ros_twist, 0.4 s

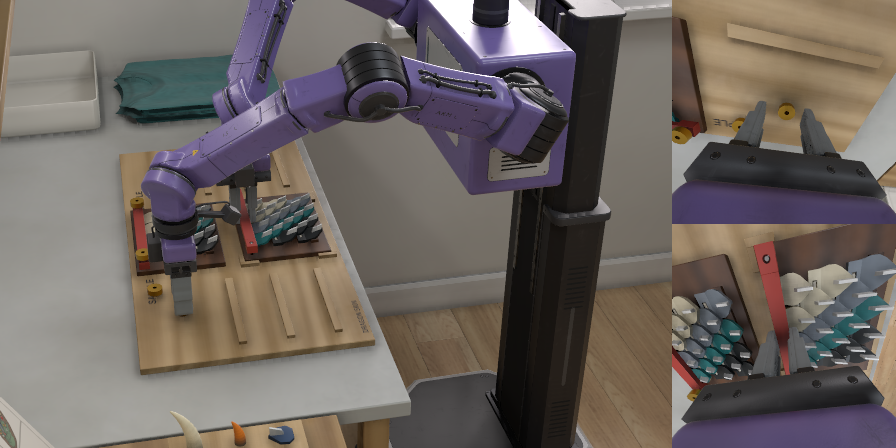R 486 -2 51, 0 -1 -100, -100 1 0, 17. L 620 222 43, 0 0 -100, 2 100 0, 49. Base. Camera 707 1709 1044, -19 -84 -51, -98 22 0

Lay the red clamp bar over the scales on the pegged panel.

right_twist: {linear: {x: 0.000, y: 0.000, z: -0.004}, angular: {x: 0.00, y: 0.00, z: 0.00}}
right_gripper: {position: 0.000}
left_twist: {linear: {x: 0.002, y: 0.006, z: -0.033}, angular: {x: 0.00, y: 0.00, z: 0.00}}
left_gripper: {position: 0.033}
cmd_vel: {linear: {x: 0.000, y: 0.000}, angular: {z: 0.000}}
